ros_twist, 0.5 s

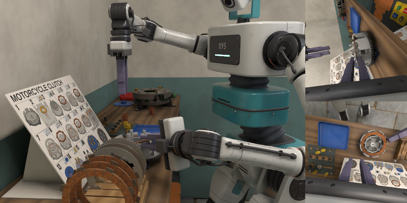R 488 -71 1038, 1 0 -100, 38 93 0, 26. L 459 120 913, 29 -93 -24, -7 23 -97, 13. Base. Camera 656 900 1196, -27 -94 -20, -96 28 -2

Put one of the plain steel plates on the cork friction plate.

right_twist: {linear: {x: 0.000, y: 0.000, z: 0.000}, angular: {x: 0.00, y: 0.00, z: 0.00}}
right_gripper: {position: 0.026}
left_twist: {linear: {x: -0.012, y: 0.132, z: 0.065}, angular: {x: 0.85, y: -0.51, z: -0.03}}
left_gripper: {position: 0.020}
cmd_vel: {linear: {x: 0.000, y: 0.000}, angular: {z: 0.000}}
